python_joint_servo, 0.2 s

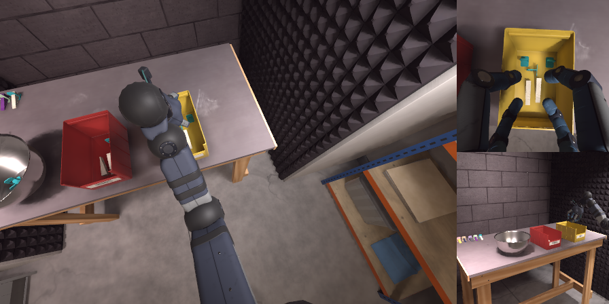R joints -8 48 96 -3 -113 140, 585 76 180, 52 5 -85, -53 -76 -37, 50, tips 0 -33 147, 33 0 147, 0 33 146, -33 0 146. Torso joints 533. Base. Camera 254 -16 617, 35 -11 -93, -29 -96 0
arm.servo_j([-0.132, 0.833, 1.684, -0.059, -1.965, 2.441])
arm.gripper.move(0.050)
arm.move_thumb(0.000, -0.033, 0.147)
arm.move_index(0.033, 0.000, 0.147)
arm.move_middle(0.000, 0.033, 0.146)
arm.move_ring(-0.033, 0.000, 0.146)
torso.move(0.533)
base.move(0.000, 0.000, 0.000)

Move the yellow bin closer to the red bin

arm.servo_j([-0.129, 0.992, 1.427, 0.000, -1.957, 2.360])
arm.move_thumb(0.000, -0.033, 0.146)
arm.move_index(0.034, 0.001, 0.147)
